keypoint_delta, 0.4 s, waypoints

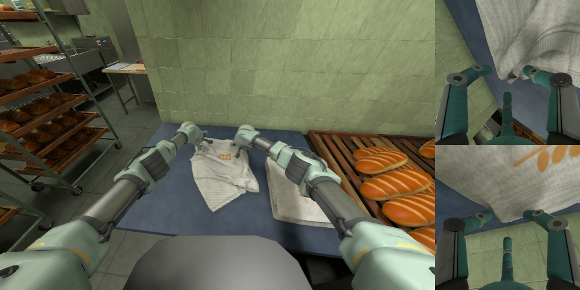R 142 588 661, 7 77 64, -65 -45 61, 62, tips 0 -39 146, 34 20 147, -34 20 146. L -113 589 691, 6 77 64, 18 62 -76, 63, tips 0 39 146, 34 -19 146, -34 -20 147. Base. Head 0 42. Camera 654, 0 67 74, 100 0 0

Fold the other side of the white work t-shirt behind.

R509435464493512475504517488t500500500i500500500m500500500 L489437468499509474496517490t500500499i500500500m500500500 B500500500
